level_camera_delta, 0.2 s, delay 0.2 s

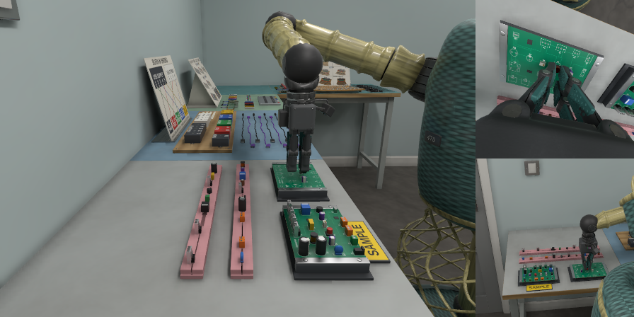R 141 267 747, 0 100 0, -1 0 -100, 8. Camera 327, 0 32 95, 100 1 0

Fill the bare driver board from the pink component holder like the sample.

R499502500500500500492
